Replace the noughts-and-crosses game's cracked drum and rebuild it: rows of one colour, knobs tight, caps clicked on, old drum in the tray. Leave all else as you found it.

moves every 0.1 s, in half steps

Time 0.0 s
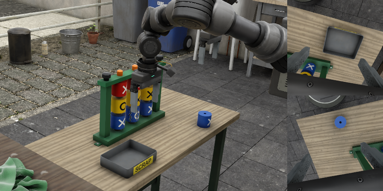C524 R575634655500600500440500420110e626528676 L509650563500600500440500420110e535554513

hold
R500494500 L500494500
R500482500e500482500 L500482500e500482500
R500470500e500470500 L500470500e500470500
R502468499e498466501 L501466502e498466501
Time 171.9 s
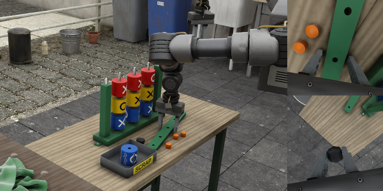C524 R568625693500600500406500465029e614530729 L537703623500600500408500539048e522602573

L500502500
hold
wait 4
L500484500
L500462500
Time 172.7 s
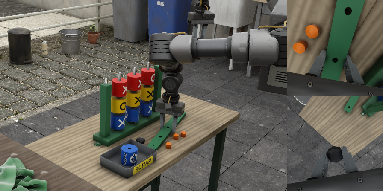C524 R568625693500600500406500465029e614530729 L537703623500600500408500539040e522602573

L493424498500502500500
L487398491500506500500e486422481
Re500500500 L480378487500510500500e486402475
L476376484500512500500e491402471
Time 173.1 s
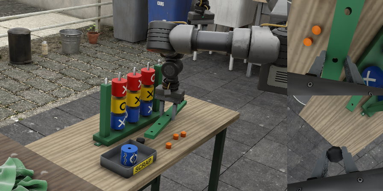C524 R568625693500600500406500465029e614530729 L535689622500600500409500541040e520588570

L472376481498512501500e494402464
L467376481500512500500e502388466
L465378479499512498500e511382466
L462380484499512498500
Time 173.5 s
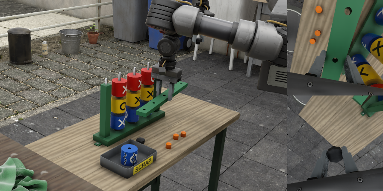C524 R568625693500600500406500465029e614530729 L529663618500600500413500550040e520568563

L453382489498510501500
L443384498500510500500e524412482
L430398510500512500500e530416504
L418414524500512500500e530436524
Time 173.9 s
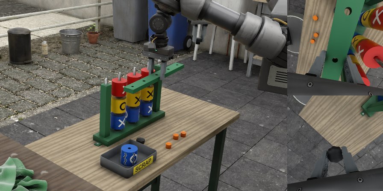C524 R568624693500600500406500465029e614530729 L518641617501600500417501556040e524551560

L408440542501510502500e526466553
L407460551501508502500
L425486543501506502500
L450502527
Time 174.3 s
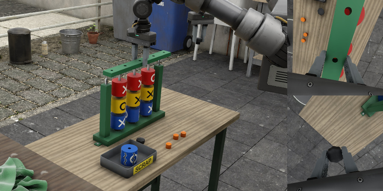C524 R568625693500600500406500465029e614530729 L502632625501600500421501561040e528547571

L476508511
L492504502
hold
hold
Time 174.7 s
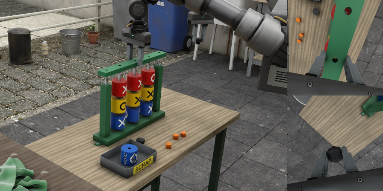C524 R568625693500600500406500465029e614530729 L499634627500600500421500561040e529549574

hold
L501502502
L501506502
L502510499
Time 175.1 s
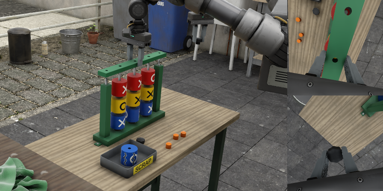C524 R568625693500600500406500465029e614530729 L499634627500600500421500561040e529549574

L502514499
L502516499
L500520500
L500526500
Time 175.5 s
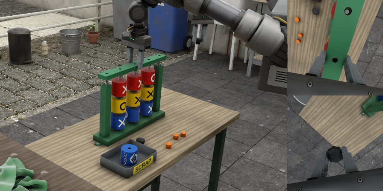C524 R568625693500600500406500465029e614530729 L499637627500600500421500561040e528551574

L500536500
L500530500
L500520500
L500508500500500500500
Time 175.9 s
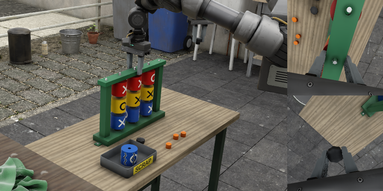C524 R568625693500600500406500465029e614530729 L499643627500600500421500561040e526555574

hold
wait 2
L500502500500500500522
hold
hold
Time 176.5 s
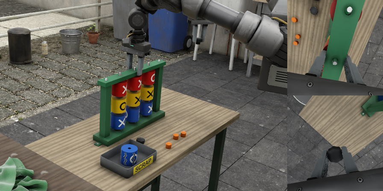C524 R568625693500600500406500465029e614530729 L499643627500600500421500561040e526555574

hold
hold
hold
L502490499
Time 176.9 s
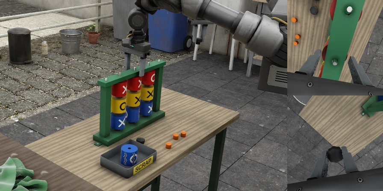C524 R568625693500600500406500465029e614530729 L499644627500600500421500561062e526555574

L502472499
L504454493
L509438483
L521448458
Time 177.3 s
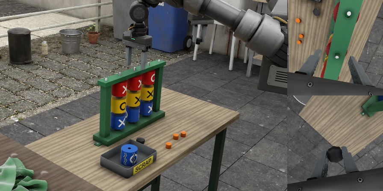C524 R568625693500600500406500465029e614530729 L500635625500600500421500561062e527551572

L535474429e492466417
L544514408e482488397
L543548400e478510396
L535576408499502498488
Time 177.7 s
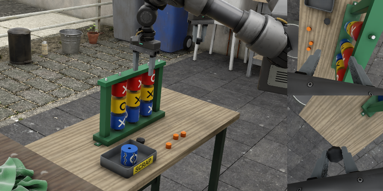C524 R568624693500600500406500465029e614531729 L508638608499600500421500561062e525548555

L523594424
L513608438
L502616451
L496620459e479574477
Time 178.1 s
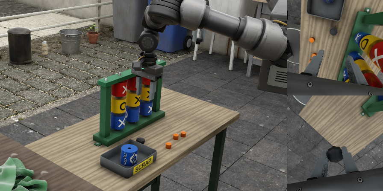C524 R568625693500600500406500465029e614530729 L510659597500600499422500562050e520559544

L494622464e481578487
L493622469e485578490
L494620473e488580493
L494604479
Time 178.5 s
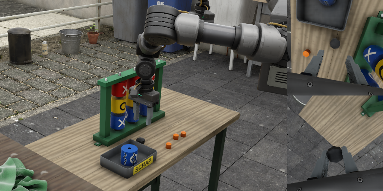C524 R568625693500600500406500465029e614531729 L509682591500600499422501562050e517574543

L496578487
L499544496
L500518500
hold
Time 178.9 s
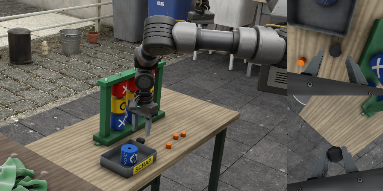C524 R568625693500600500406500465029e614531729 L508690590500600499422500562050e516582543

hold
hold
Re494494502 L501512502
Re495494504 L501526504e499534496
L501546502
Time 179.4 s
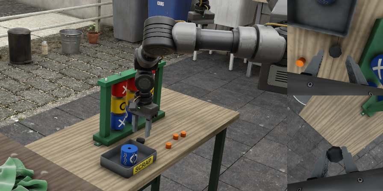C524 R568624693500600500406500465029e614530729 L508692591500600500422500562050e516584544

L502556499
L500546500
L500528500502500499468
L501512502
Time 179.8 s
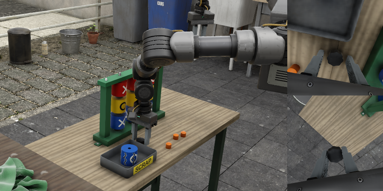C524 R568625693500600500406500465029e614530729 L508701591500600500422500562049e517592544

hold
hold
L500500500
hold
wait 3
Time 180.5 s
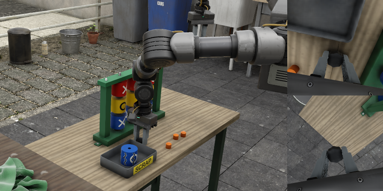C524 R568625693500600500406500465029e614530729 L508701591500600500422500562029e517593544

R492500494500498500500 L500486500
R483502486500496500500 L499466498500496500500
R475504478500494500500 L498432492500476500500
R470504476500494500500e480502489 L497408484500452500500e500440466
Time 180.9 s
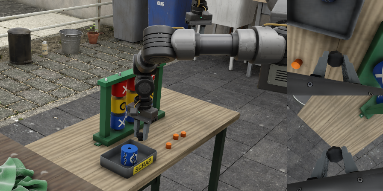C524 R565625691500600500407500463029e611530727 L508693590500600500416500555029e516589542

R459504468500492500500e459500468 L496390480500428500500
R449504461500490500500 L498384478498414501500
R441506455500488500500 L495386476499406498500
R438508454501486502500 L493388475499404498500
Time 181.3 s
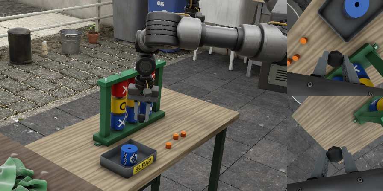C524 R555626683500600500410500457029e602531720 L507672586500600500400500502029e517576533

R438508454501486502500 L486388479499404498500e513434467
R438508454501486502500 L478386488500404500500e517418487
R441508455500486500500 L466388498500404500500e520408503
R441510457500486500500 L454398505500406500500e519422513
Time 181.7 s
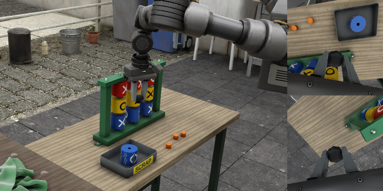C524 R544628674500600500414500448029e592533710 L503650584500600500418500443029e520562529

R439510456500488500500 L436406515499404498500e517430535
R438512454500488500500 L423418523499404498500e512448553
R439510456501488502500 L414430534500406500500e506466569
R441512457499486502500 L411442539499408502500e502486583
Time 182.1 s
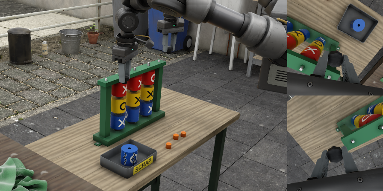C524 R532630665500600500419500441029e584536698 L488635588501600501468501405029e523551537

R449512461499488502500 L411458539499416502500e499502596
R457512469500492500500 L419476537498432501500
R471512479500496500500 L441498526500456500500
R481510487500498500500 L467516514501478502500
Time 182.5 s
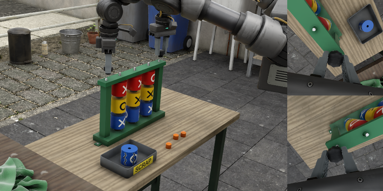C524 R525632660500600500422500437029e578540689 L474632594501600500507500400029e522553556

L488518503
L498508501
hold
hold
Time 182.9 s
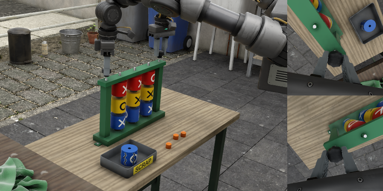C524 R524633659500600500422500437029e578540688 L474633594500600500509500400029e522555556

hold
hold
R500504500 L500504500
R500508500 L500508500
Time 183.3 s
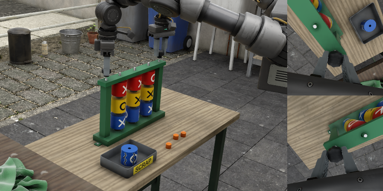C524 R524633659500600500422500437029e578540688 L473633594500600500509500400029e522555556

R500512500 L500512500
R500514500 L500512500
R500514500 L500512500
R502510499 L500508500
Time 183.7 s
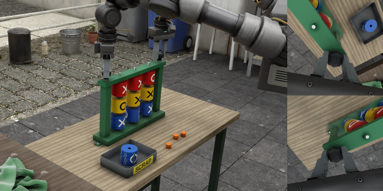C524 R524636659500600500422500437029e577542688 L473636594500600500509500400029e521557556

L500506500
L500502500
hold
hold
R500500500500544500500 L500502500500544500500
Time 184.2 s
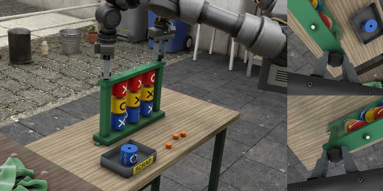C524 R524636659500600500422500437029e576542688 L473636594500600500509500400029e521557556

R500500500500590500500 L500502500500590500500
R500500500500622500500 L500502500500620500500e508474506
R502500499500624500500 L500502500500624500500
R502500499500624500500 L500502500500622500500e506484505
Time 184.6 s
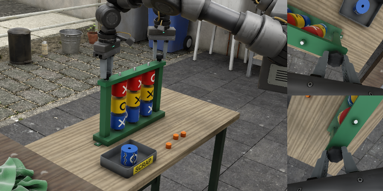C524 R524636659500600500400500498029e575547691 L473636594500600500446500416029e523553557

R502500499500624500500 L500502500500624500500e501498502
R502500499500624500500e496516507 L500502500500624500500e500502500
R502500499500624500500e499508504 L500502500500624500500e499502502
R502500499500626500500e502498499 L500502500500622500500
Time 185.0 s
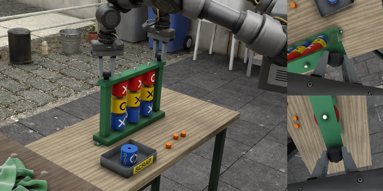C524 R524636659500600500430500571029e574550693 L473636594500600500402500481029e523553557

R502500499500626500500e500500500 L500502500500622500500e501502502
R502500499500624500500e499498498 L500502500500624500500e498504501
R502500499500624500500e499498498 L500502500500624500500e498506499
R502500499500624500500e500498500 L500502500500624500500e500502500
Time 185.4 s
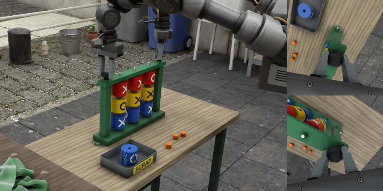C524 R524636659500600500504500600029e574550693 L473636594500600500419500558029e523553557

R502500499500624500500e501496498 L500502500500622500500e500502500
R502500499500626500500 L500502500500624500500e498502501
R502500499500624500500e499498498 L500502500500624500500
R502500499500622500500e500502500 L500502500500622500500e500500500
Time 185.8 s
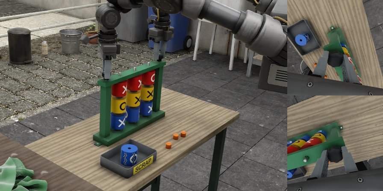C524 R524636659500600500576500565029e574550693 L473637594500600500486500599029e523552557

R502500499500622500500e501498498 L500502500500622500500e498504501
R502500499500624500500e499500498 L500502500500622500500e498506499
R502500499500626500500e499500498 L500502500500624500500e498506499
R502500499500626500500e499498498 L500502500500624500500e498504499
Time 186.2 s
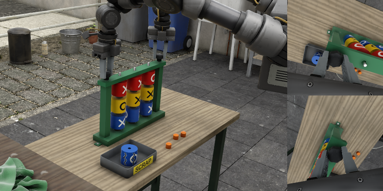C524 R524636659500600500599500490029e574550693 L473637594500600500562500579029e523553557

R502500499500624500500e499500498 L500502500500622500500e498502499
R502500499500622500500e499498498 L500502500500622500500e500502500
R502500499500624500500e498504501 L500502500500622500500e500502500
R502500499500624500500e500502500 L500502500500622500500e498502501
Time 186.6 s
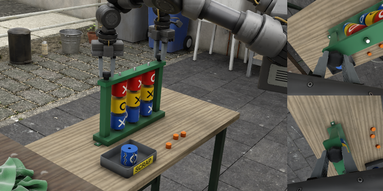C524 R524636659500600500561500421029e574550692 L473637594500600500599500510029e523553557

R502500499500624500500e499506502 L500502500500624500500e500500500
R502500499500624500500e500500500 L500502500500624500500
R502500499500616500500 L500502500500614500500
R502500499500578500500 L500502500500578500500
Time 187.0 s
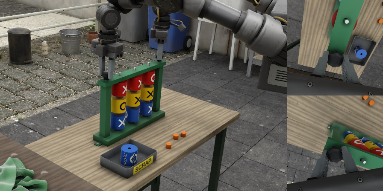C524 R524636659500600500486500401029e574551693 L473637594500600500577500436029e523551557

R500500500500538500500
L500502500500508500500
hold
hold
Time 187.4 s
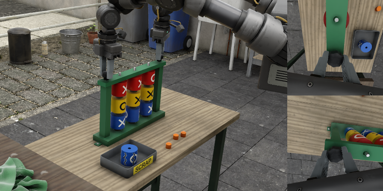C524 R524636659500600500470500405029e574552693 L473637594500600500566500425029e524550558

R502500499500498500512 L500502500500500500512
hold
hold
R500500500500500500500
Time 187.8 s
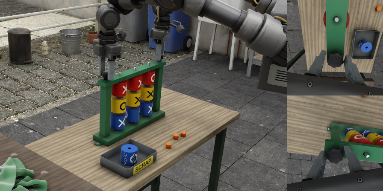C524 R524637659500600500470500404041e574552693 L473637594500600500565500424041e524550558

R500500500500478500500 L500498500500476500500
R500500500500436500500e503482491 L500498500500434500500
R500500500500398500500 L500500500500398500500
R500498500500382500500 L500500500500382500500
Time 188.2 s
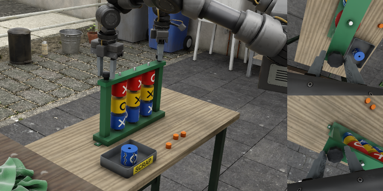C524 R524637659500600500514500401041e574549692 L473637594500600500592500460041e523552557

R500500500500380500500 L500500500500380500500
R500498500500380500500e508472483 L500500500500380500500
R500500500500382500500 L502500499500382500500e495512497
R500498500500380500500 L502500499500380500500e499502498
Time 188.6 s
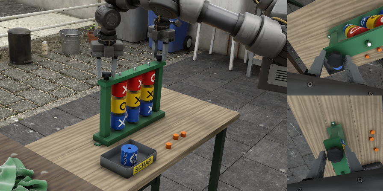C524 R524637659500600500580500440041e576545689 L473637594500600500593500537041e521557556

R502500499500382500500 L502498499500382500500
R502498499500380500500 L500498500500380500500e501500502
R500500500500380500500e504488493 L500500500500380500500e501498502
R500500500500380500500e500498500 L500500500498380501500e503494503
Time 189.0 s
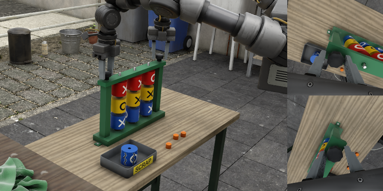C524 R524637659500600500599500515041e577541686 L473637594500600500540500592041e521556556

R500500500500380500500 L501500502500380500500
R501500502500382500500e500500500 L501500502500382500500e500500500
R500498500500382500500e499504504 L500500500500382500500e500496500
R500500500500380500500 L501500498500380500500e501494502
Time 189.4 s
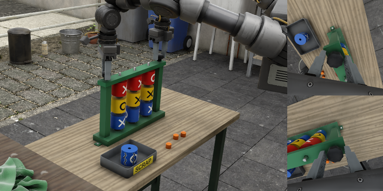C524 R524636659500600500560500580041e577541687 L473637594500600500463500593041e521556557

R500500500500380500500e500498500 L500498500500380500500e500500500
R501500502500380500500e500500500 L502500499500378500500e500502500
R500500500500380500500e499504504 L500500500500380500500e500500500
R500500500500380500500e501500502 L500500500500380500500e500502500
